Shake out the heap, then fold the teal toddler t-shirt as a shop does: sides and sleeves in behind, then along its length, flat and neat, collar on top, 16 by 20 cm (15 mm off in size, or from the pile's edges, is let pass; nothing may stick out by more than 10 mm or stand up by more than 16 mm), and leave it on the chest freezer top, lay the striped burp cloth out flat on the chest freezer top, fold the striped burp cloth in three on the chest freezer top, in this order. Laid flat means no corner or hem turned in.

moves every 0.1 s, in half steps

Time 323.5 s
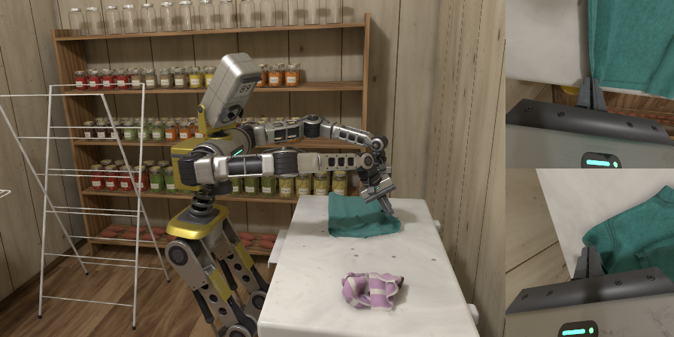C518 R613656599548588497412548506002e521599571 L619668672497600501404497527003e559600707

R458464511500528506500 L479486503496502487500
R458464511501530507500 L479486503498502489500
R459464508501530507500 L479486503498502489500
R457466512501528507500 L479486503496502487500
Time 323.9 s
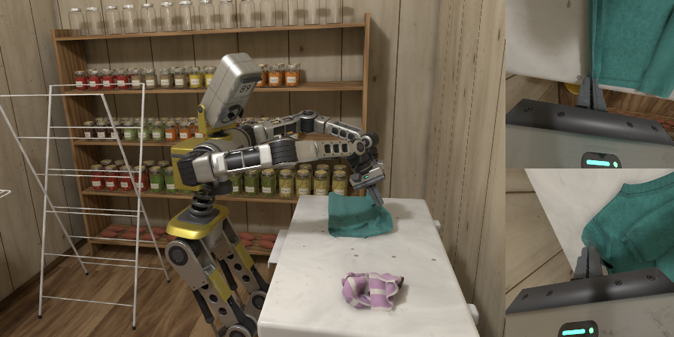C518 R606649601543590489413544523002e520590571 L615665673505600499404505528003e555597717

R453482513501526504500 L479494503496500487500
R450500513501524501500 L479500503495500486500
R448510511500522500500 L479506503495500486500
R447512513500522500500 L479506503495500486500
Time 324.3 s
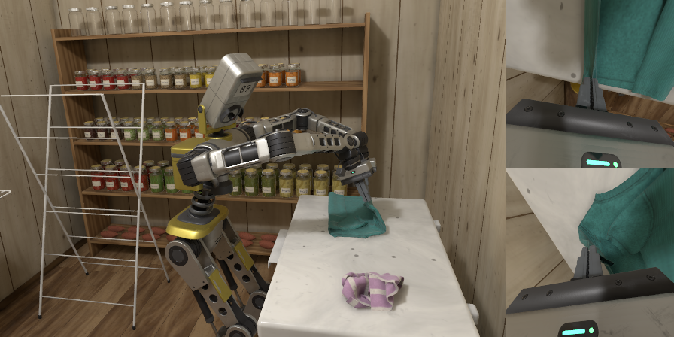C518 R595647603538591482418542538002e518585569 L611664674516599496405516528003e550596726

R447510513500522500500 L480504502495500486500
R448512511501522501500 L480504502495500486500
R456518510501518501500 L483506502498500489500
R463528509501516501500 L489508502498500491500
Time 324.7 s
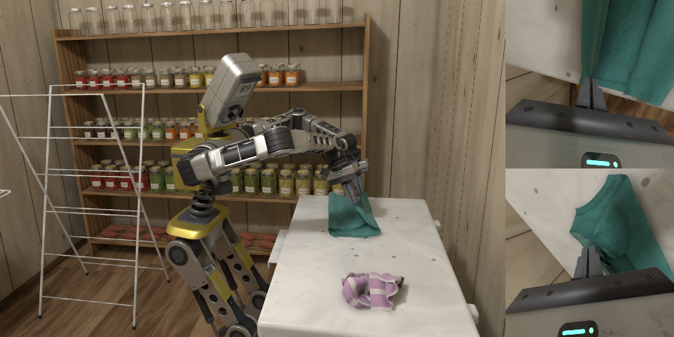C518 R584649606535591476425542551002e517582568 L606665674526596492408527527003e546597733

R467532508500514500500 L493510501498500491500
R467532508500512500500 L493510501498500491500
R467530508500512500500 L490510501498500491500
R468532507500514500500 L492508500498500491500
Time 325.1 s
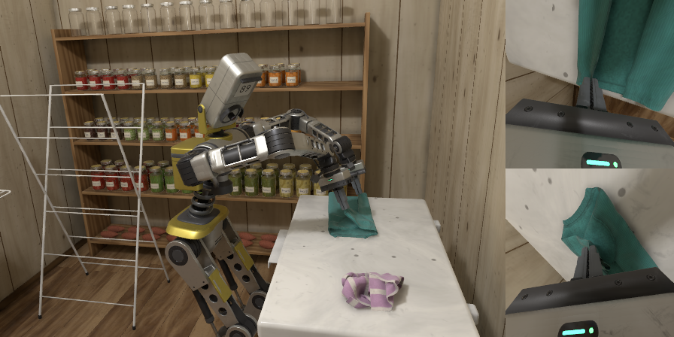C518 R576656608532591473431542559002e518583569 L604667674533594491410535527003e544598736

R473532506500512500500e502500511 L493508501498500491500
R480530505501512501500e504504513 L496506501496500493500
R484528503501512501500e507512510 L496506501497500494500e493498507
R484528503500512500500 L497506500499500493500
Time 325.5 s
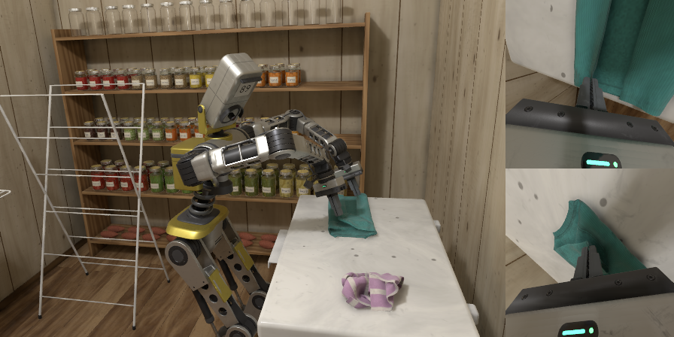C518 R571663609529591470436542565002e518584571 L603669675538592489412540526003e542599738

R490518501
hold
hold
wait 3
L500502503
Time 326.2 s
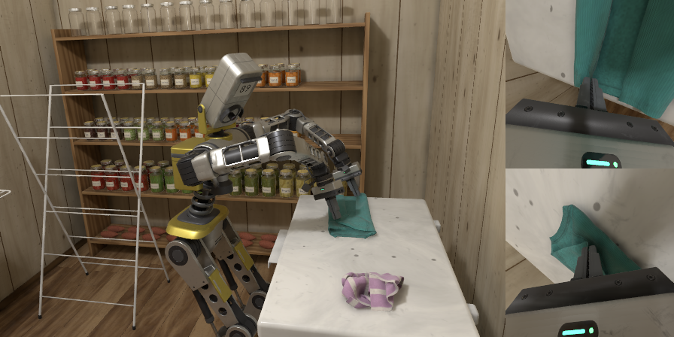C518 R570665610529591469438542567002e519585571 L603669674540591488413542526003e542599738

hold
hold
hold
R497506503 L499502499
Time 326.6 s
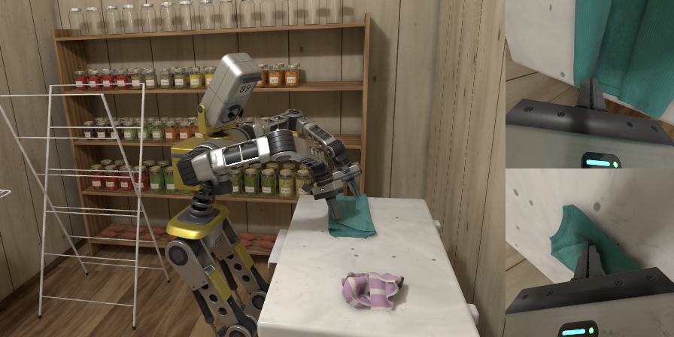C518 R570665610529591469439542567002e519585571 L603669675540591488413542526003e542599739

R493510504
R491514505 L496504498
R493512504500500500518 L496504498500500500519
R496508504
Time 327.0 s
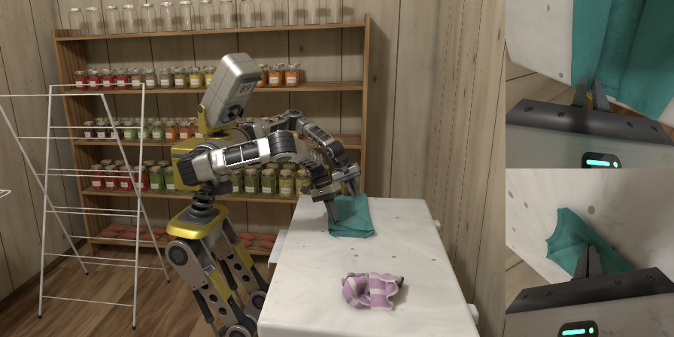C518 R569668610529591469438542567002e519586572 L602670675540591489413542526012e542599739

hold
hold
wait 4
R496488504 L491490502
R488476508500500500503 L483478505499500499503
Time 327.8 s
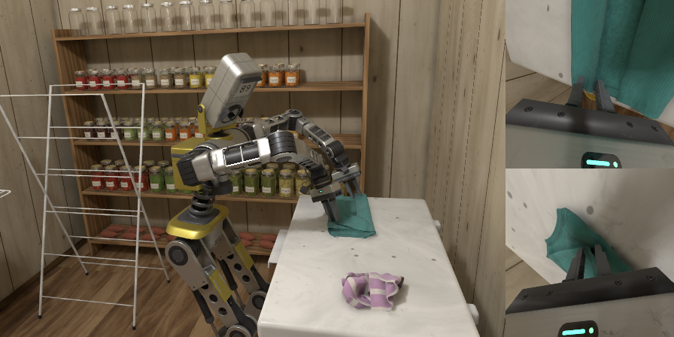C518 R568667611529591469438542567020e519586572 L601669675540591488413542526022e541599739

R485470511 L478472506
R486472505501500501500 L478472506499500501500
R480468478511498506500 L468466510503504506500
R472462447523494511503 L455458513507508510500
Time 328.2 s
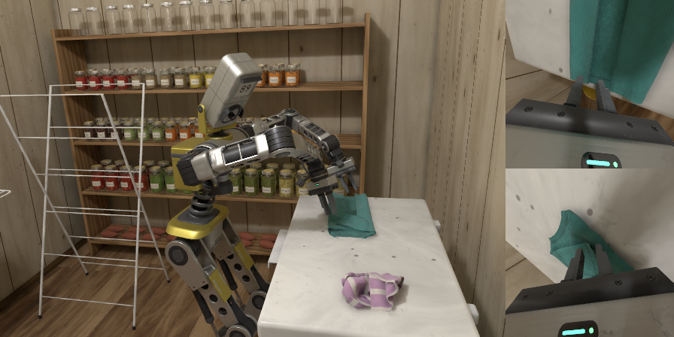C518 R565661611527592472437539567023e517582568 L596663677539591488413541527025e537599743

R465458432530494513500 L450452513508510512500
R467458430530494513500 L448450514506510513503
R467458433529492514500 L450452516508510515500
R465456432529492514503 L450452516509510513500
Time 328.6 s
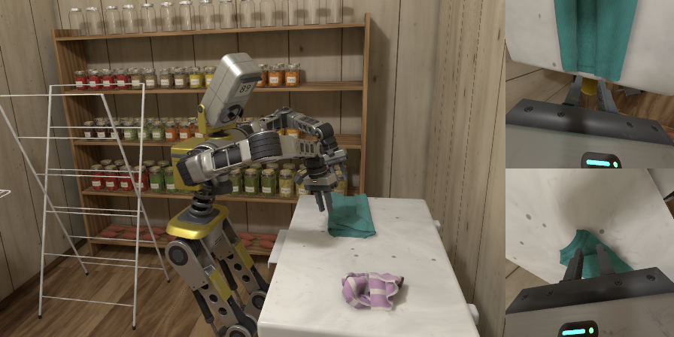C518 R557652596519598494431518570026e505580543 L585653680530595490412532535028e532598747

R465456432529492514500 L448452514509510513500
R465456432529494514500 L450452516506508513500
R465456432530494516500 L450452516506508513500
R469458436529494514500 L451454514508508512503
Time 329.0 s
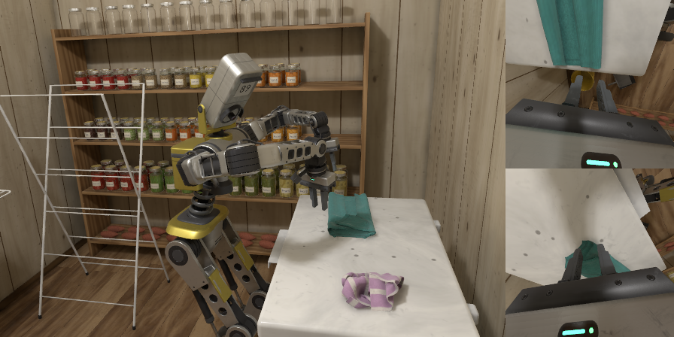C518 R550642582509598517427495568029e489584526 L574642683521598494412521543028e529597749

R481474461518496508500 L470472508505506509500
R494490487 L490492504
hold
hold
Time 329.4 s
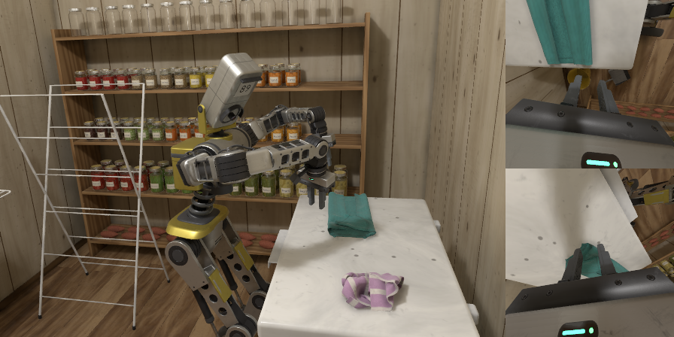C518 R547638577506597525426487566029e484586522 L570639685517598495413517545031e528597750

hold
hold
hold
R501506501496486496503e503494503 L510504475497488500500e518480484
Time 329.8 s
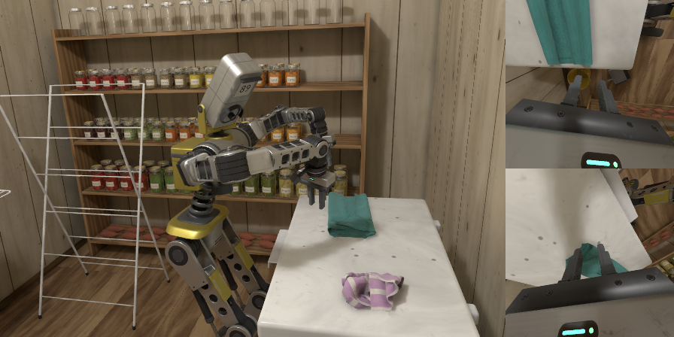C518 R547638577506597525425488565029e485586522 L571639684517598495412517544031e528597750

R503512503493472490504 L521510452494474500503
R504514504492466488500 L524512440494468500500
R504514504492466488500 L524512440493468498504
R503512506494466487500 L524510440493468498500
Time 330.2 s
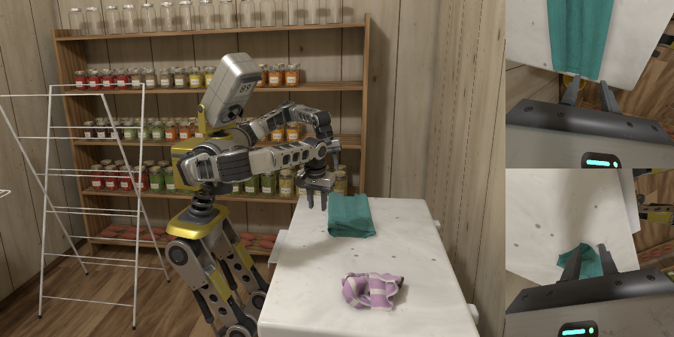C518 R548641578508597521411498545033e486586523 L576641671518598495404519522035e537591742

R504512504494468487500 L523512442493468498500
R504512504492468488500 L524512440493468498500
R504512507492466488504 L526512442492468500503
R505512506494466487500 L524512443492470500500
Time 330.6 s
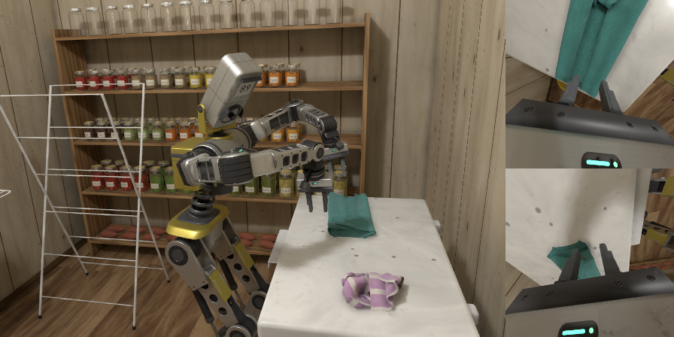C518 R549644579513598518403508522037e487587523 L581644659520598495402520498038e545587731

R504512504494468487500 L523512442493470498500e531484445
R504512504493468490500 L523510442493468498500
R504512504493468490500 L523510442493468498503
R505512506492468488500e500498500 L523512442492470500500
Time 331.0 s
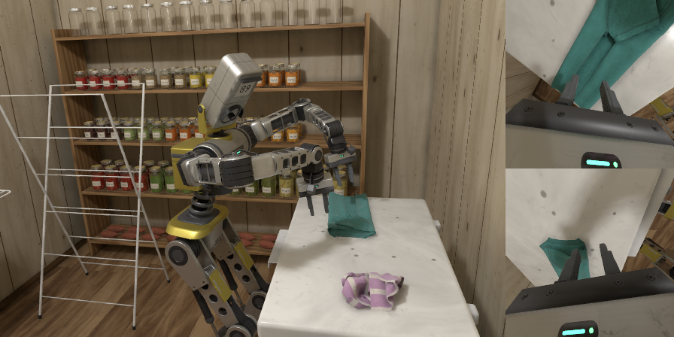C518 R550646580516597517401516501037e487589523 L585646648522597495405520478041e552585719

R503512506494468487503 L524512440493470498500
R503510506494466487500 L526510442493468498500
R505512506492466488500 L523512442493468498500
R511514509491466490500 L517514441493470498500
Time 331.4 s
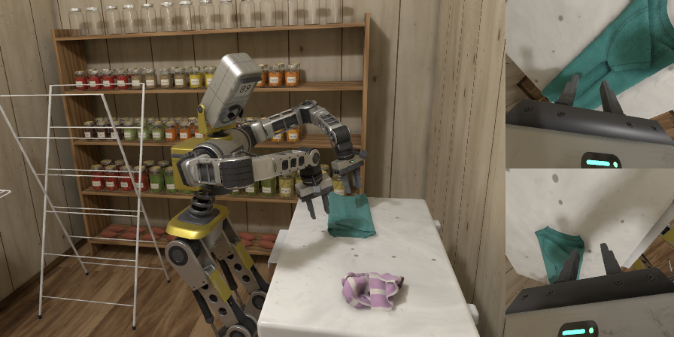C518 R551649581521596516406525475040e487590522 L590648635523597495413519455041e556585706

R512516513491466490500 L512516438493470495500
R515516514489466488500 L509516438495470494500
R515516514488466489500 L509516438495470494500
R515518514488464489500 L509516438495472494500
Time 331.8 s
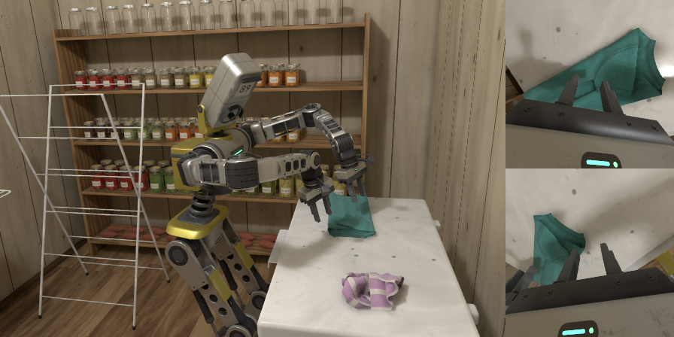C518 R554652584525596514420528447040e491591524 L592652620528596497427519434041e559586692

R516518515488464489500 L509518438495472494500
R516516515488466489500 L509516438495470494500e498504429
R516516515489466491500 L509516438495470494500
R515516514489466491500 L509516438495470494500
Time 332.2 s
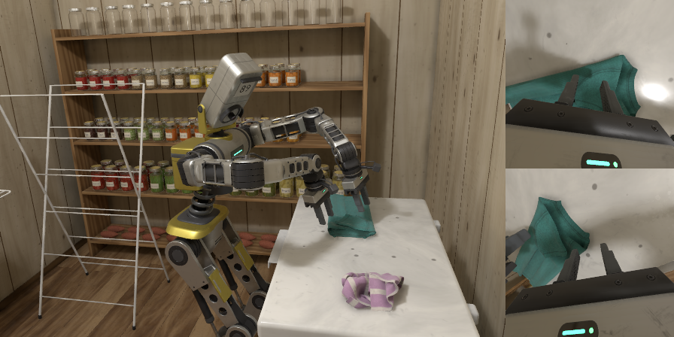C518 R557656587528595512438528426040e494593527 L594656607532595500444519419041e559588677

R515518514489464488500 L509518438493470495500
R515516516489464488500e512500511 L507516440493472495500
R515516516488466489500 L507514440495472494500
R516514515488466489500 L509516438495470494500
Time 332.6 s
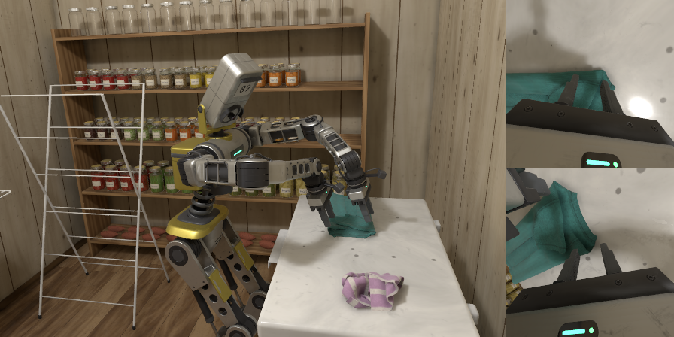C518 R561660591533594512462525411040e497593529 L596659594535594504464517408041e556593661

R515516514489468491500 L509516441495472494500
R508510509495478494500 L505510463497484497500
L501504489
hold
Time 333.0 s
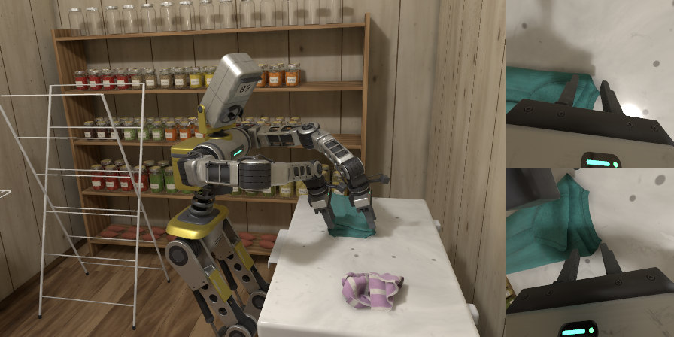C518 R562661592535593513475523406040e499595530 L596661587536593506474516405041e551597651

L500500500499500499500
R501500499
hold
R500502500 L501502501
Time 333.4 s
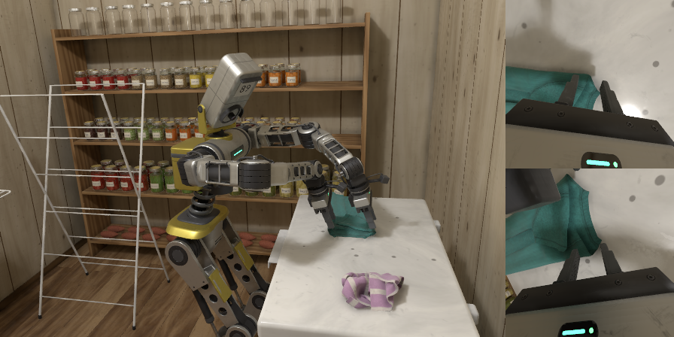C518 R562661592535593513475523406040e499595530 L596661587536593505474515405041e551597651

R499516501 L501516501503500500500
R497534500 L501532501504500499500
R497542500499502501500 L500542500504500499500
R497538500 L500540500504500499500
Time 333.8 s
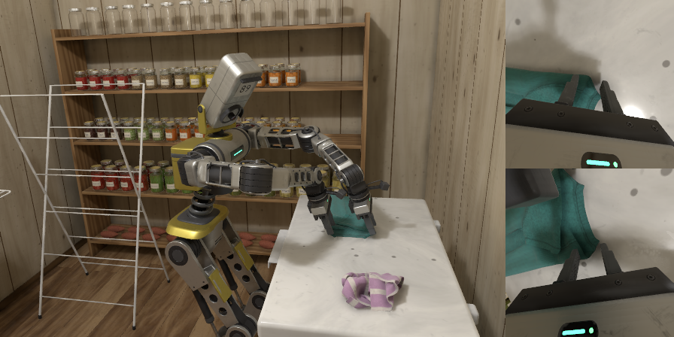C518 R562667592534593513474522406040e500598530 L597667588537593508474518405041e551600649

R499522501 L501524501
hold
L500500500
R500500500
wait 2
R500502500
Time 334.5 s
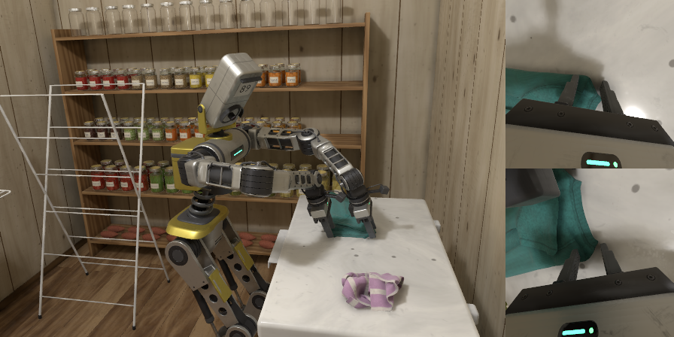C518 R562670592534593512474522406040e500599531 L597670588537592509474519405041e550602648

R501504501 L500502500
R503504500
R503504500 L503502500
R501504501 L503502500
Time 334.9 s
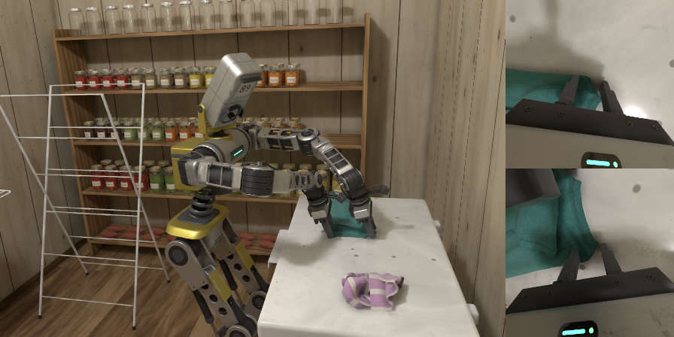C518 R562671592534593512474522406040e500600531 L597670588537592509474519405041e550603648

R501504501
R501506501 L500502500
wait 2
L501502499
L503504500
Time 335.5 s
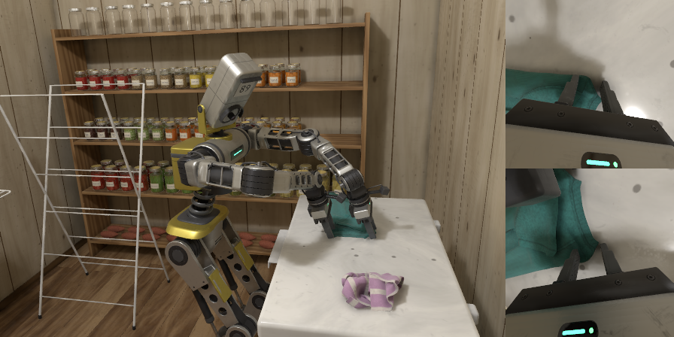C518 R562671592534593512474521406040e501600531 L597671588537592509474519405041e550603648

R501504501
L500500500
L500500500
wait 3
L501502501
L501504501
R501506501
hold
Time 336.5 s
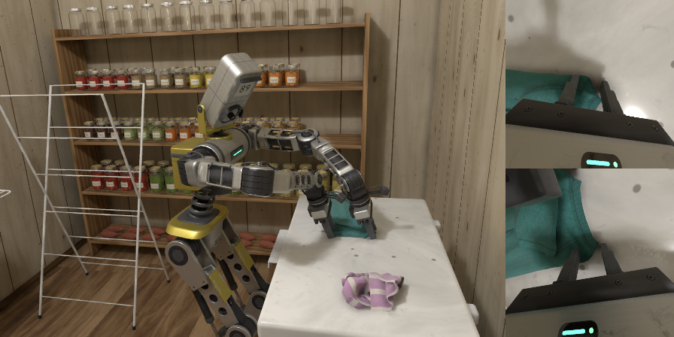C518 R562671592534593512474521406040e501600531 L597671588537592508474519405041e550603648

L503504500
R501506501501500499495 L503506500501500501495
R503506503 L503506503
R503506503503500500494 L503504503500500500495
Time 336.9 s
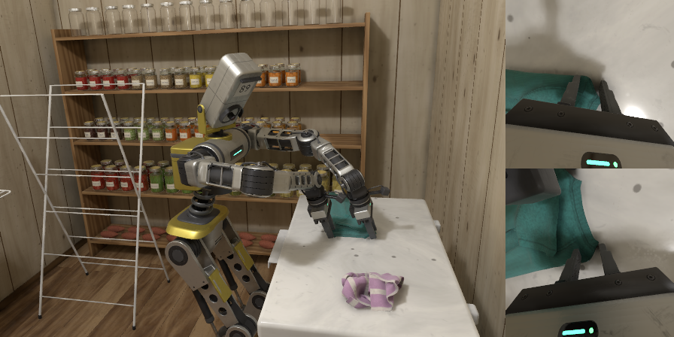C518 R562671593535593512474522406029e501600531 L597671588537593508474519405031e550604648

L501504504
R503506503500500500494 L501504504501500499493
R503506506500500500500 L503504506
R503504506501500499494 L504504504501500501490
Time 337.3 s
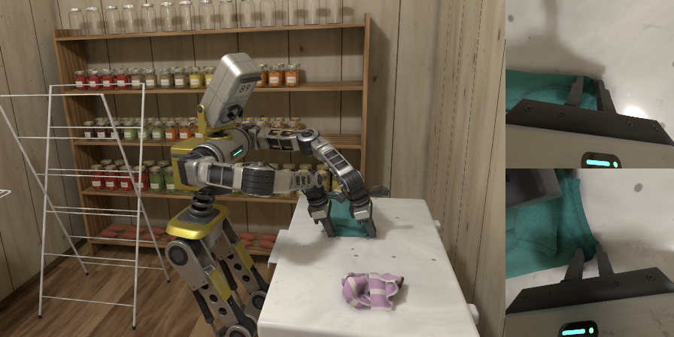C518 R562671593534593511474521406023e501600532 L597671588537592508474519405024e550603648

L503504506501500501490
R503504503501500501491 L503504503500500500497
R503504503501500501491 L503504503
R503502503500500500497 L503504506500500500495
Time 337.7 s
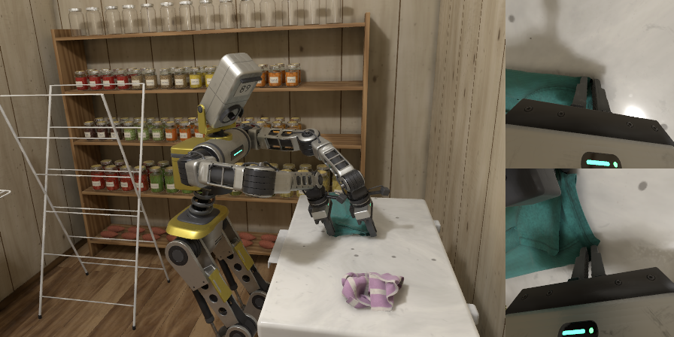C518 R563672594534593512474522406007e502600532 L598672589537593509474519405005e551603649

R500504503
R501506504 L501506501
L501506501
L500506503
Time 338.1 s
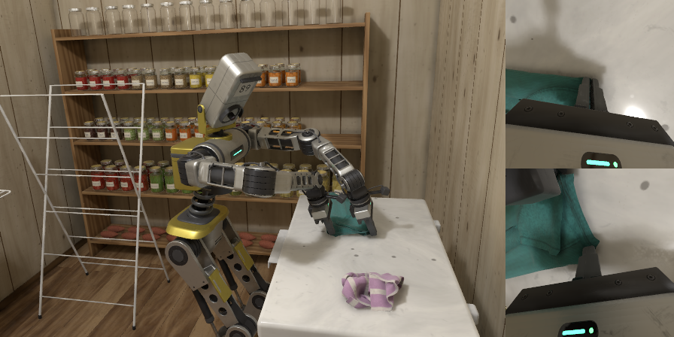C518 R563672594535593512474522406000e502600533 L598672590537592509474519405004e551603650

R501506501
hold
hold
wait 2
R496486498
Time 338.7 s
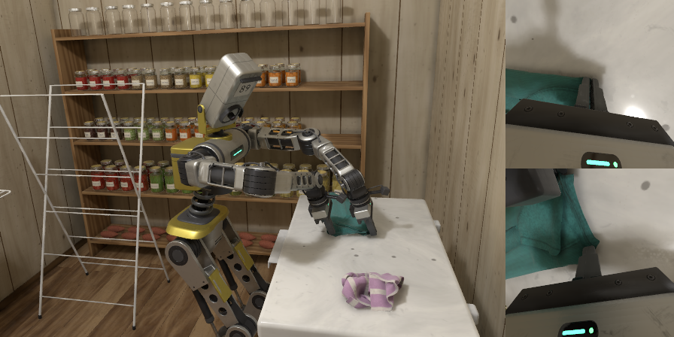C518 R563672594535593512474522406000e502600533 L598672590537592508474519405004e551603650

R490472498501498501521
R489476497501498501500 L500506500
R490490495503500503526
R490498495501500504500
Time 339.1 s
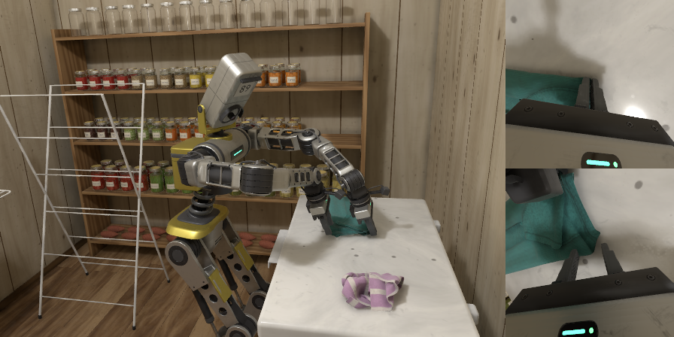C518 R561668594533593513474523406042e500598531 L598672590537592509474519405004e551603650

R490500495501498504500
hold
hold
R500502500
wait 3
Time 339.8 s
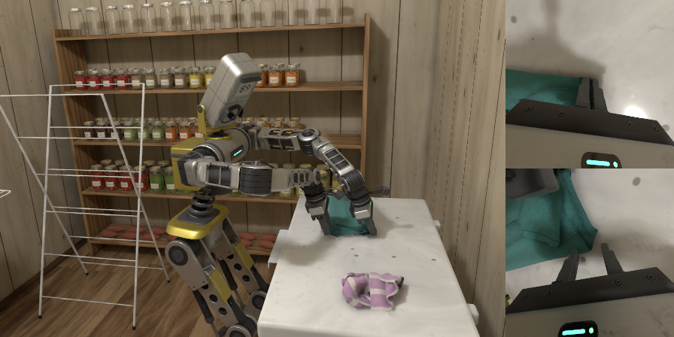C518 R559668593531594514475523406042e499598530 L598672590537592509474519405004e551603650

R501504501507500499500
R503508503514500498500
R504510504517502498500
R504508504516502497494
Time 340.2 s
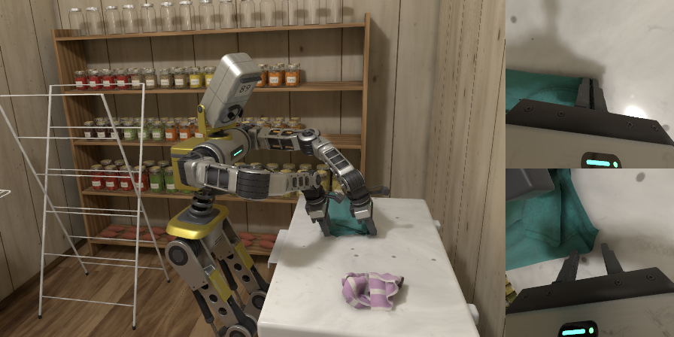C518 R559669594532592520475529408042e497601528 L598672590537592509474519405004e551603650

R503506503511500498500
R503504503504500499494
R503502503
R501502504500500500494
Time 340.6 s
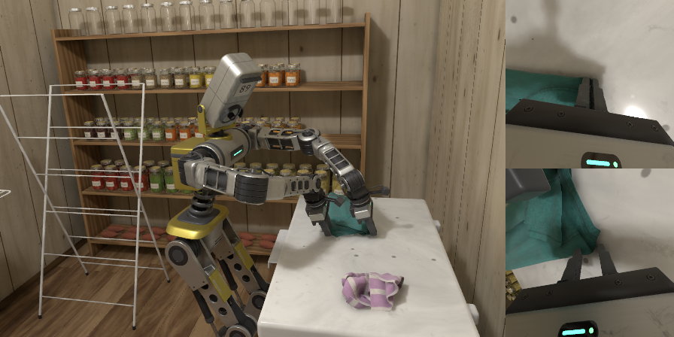C518 R560670595534591526475535410030e496603527 L598672590537592509474519405004e551603650

R503504503
R503504503500500500494
R503504503
R500502503500500500491
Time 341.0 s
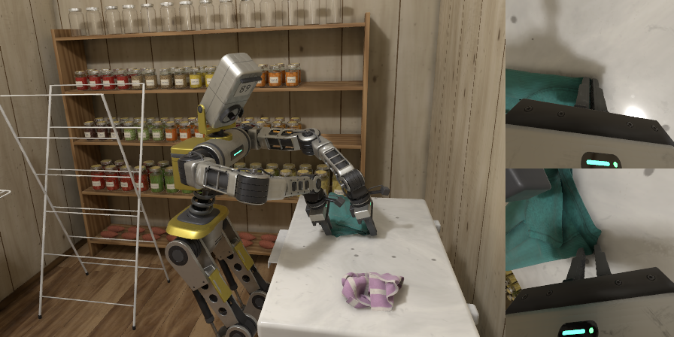C518 R560671595534590526475535410018e497603527 L598672590537592509474519405004e551603650

R500502503500500500491
R501502504500500500497
R503504503
R503506503
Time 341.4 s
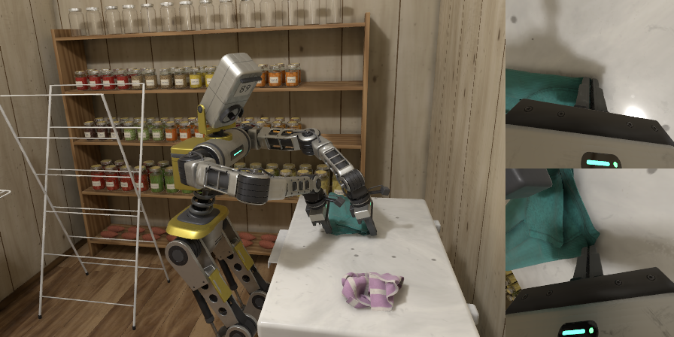C518 R560671596534590526475535410002e497603528 L598672590537592509474519405004e551603650

hold
R501504504
hold
hold
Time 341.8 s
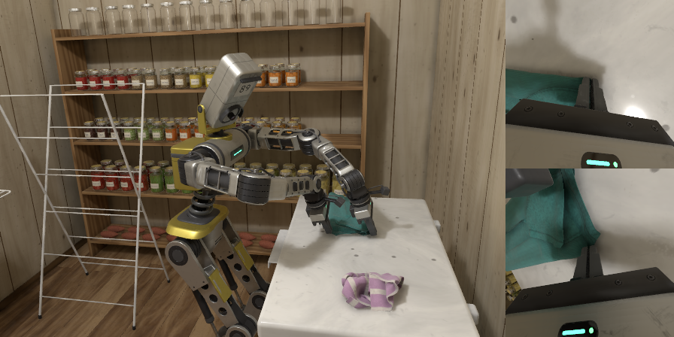C518 R561671597534590526475535410002e498604528 L598672590537592509474519405004e551603650

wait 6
R501502499 L500504500
R500492494497500500500 L500494497496498501500
R499482490492500500500 L499482490493498501500
R497484479490500498500 L498482477492500500495
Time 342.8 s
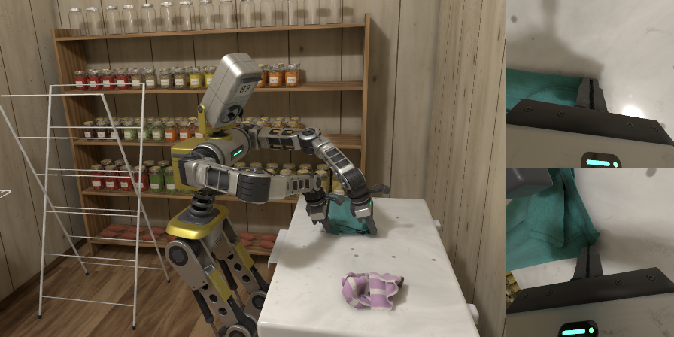C518 R561669596534591523475533409002e498602528 L598670589536593507475517405004e551602650

R496492469492500497500 L495490467492502500500
R495496461492502497500 L494496460492500497500
R495498461492502497500 L492498459492500497500
R492498461492502497500 L492498461492500497500
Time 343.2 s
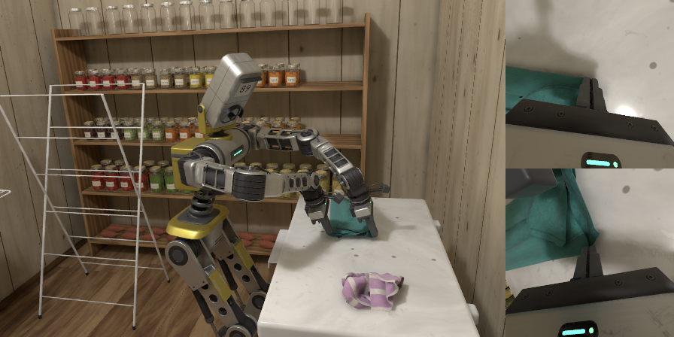C518 R560668589536591518475528408002e494600525 L597668583538593502475512404003e549603646

R492498461492500497500 L493498463492502497500
R495498461493500498500 L495498461492502497500
R495498464493502498500 L495498464492500497500
R497500479e488488492 L496498477
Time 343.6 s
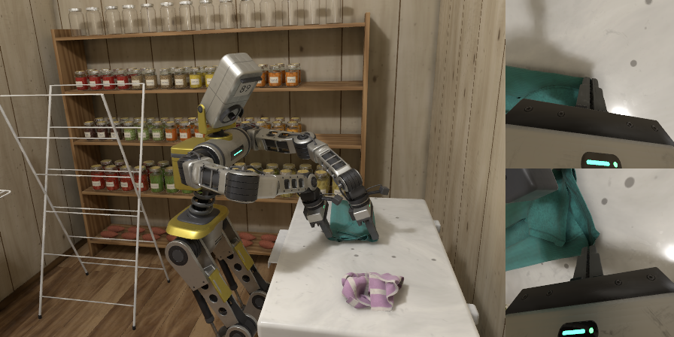C518 R558668580538592512474523406002e490599522 L595668574540592495475506403003e545605641

R499500493e495490497
L501500499
hold
hold
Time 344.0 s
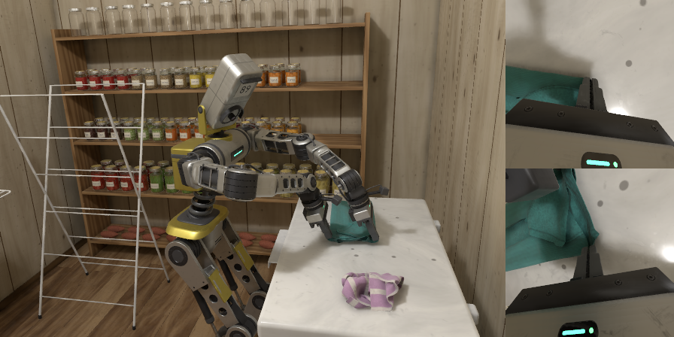C518 R558668579538592511474522406002e489598522 L595668572540591495475506403003e545605640

hold
hold
R500488508493498501500 L502486509494500503500
R502474517487496504500 L503472516487498504500
R503466521484494503500 L506464522484496506500
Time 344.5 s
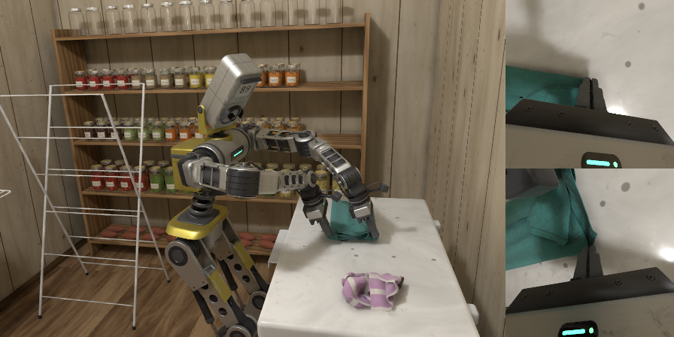C518 R558665581537592508475518405002e492596524 L595665574539592491475501403003e548602645

R503466521484494503500 L503468521484496506500
R505470530486498505500 L507470529485498508500
R509472543487500506500 L509472540487500509500
R510474547488500508500 L510474547488502511500
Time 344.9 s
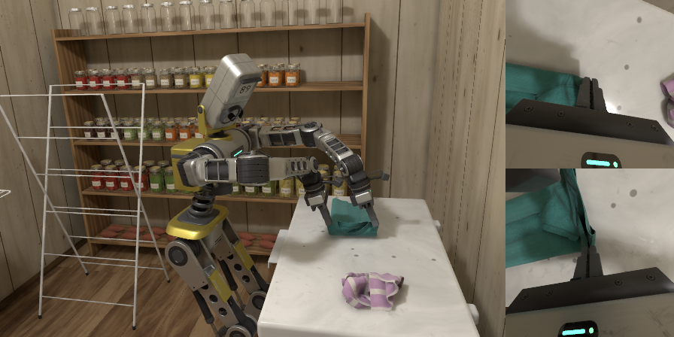C518 R559659586534594500477508403002e499590532 L596659579535592483477491403003e555597658

R510476547488500508500 L507476547488502511500
R510486553490500507500 L510484550488502511500
R510494559494500505500 L511494554487502512500
R511498560497500505500 L511498557487502512500
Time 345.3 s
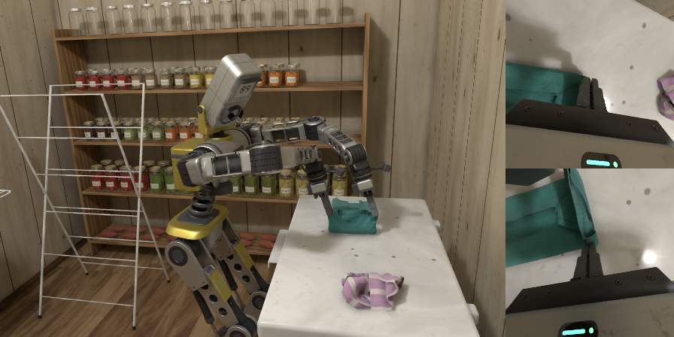C518 R561655597529595492477499403002e508587543 L599655590528593474477481405003e559596673

R511498557497500505500 L511500557489502512500
R511502554500500503500 L510502553491502511500
R510504550503500503500 L509506549494502508500
R509506546504500502500 L509506546495502507500
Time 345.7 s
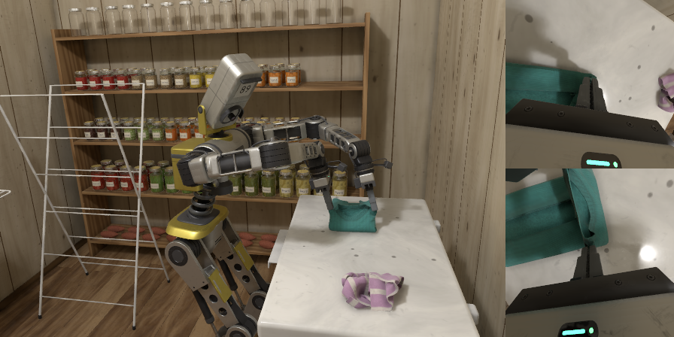C518 R564655610526596491477498403002e514588554 L601655603519592467477471407003e561598686

R507506547504498502500 L509506546495502507500
R507508547504498502500 L509506546494502508500e499504541
R508506544504500502500 L508506541495502507500
R506504527 L506504527
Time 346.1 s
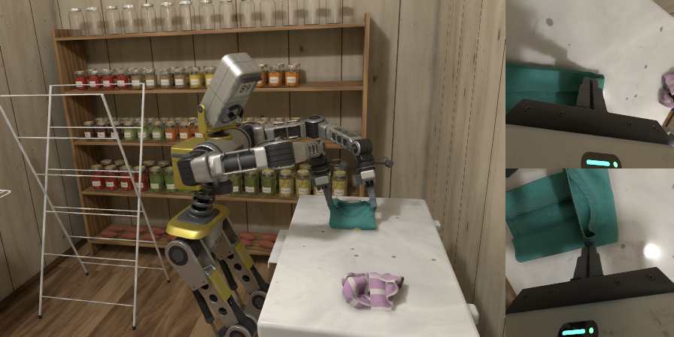C518 R566656619525597494478500403002e518590561 L603656611514592463478467408003e561599695

L501502510500500503500
hold
hold
hold
